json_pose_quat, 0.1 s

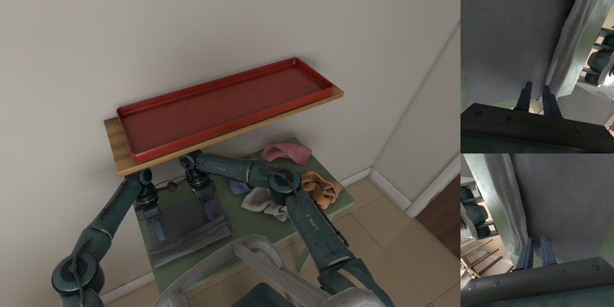R 489 -80 28, -52 0 -85, 85 1 -52, 16. L 494 84 27, -52 0 -85, -85 0 52, 22. Base. Camera 53 44 836, 60 -29 -75, -44 -90 -1
{"right": {"position": [0.489, -0.080, 0.028], "rotation": [0.193, -0.678, -0.683, 0.192], "gripper": 0.016}, "left": {"position": [0.494, 0.084, 0.027], "rotation": [0.189, 0.682, -0.680, -0.193], "gripper": 0.022}, "base": [0.000, 0.000, 0.000]}

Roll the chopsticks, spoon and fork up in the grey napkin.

{"right": {"position": [0.502, -0.085, 0.037], "rotation": [0.151, -0.688, -0.693, 0.151], "gripper": 0.028}, "left": {"position": [0.508, 0.086, 0.035], "rotation": [0.151, 0.692, -0.689, -0.153], "gripper": 0.028}}
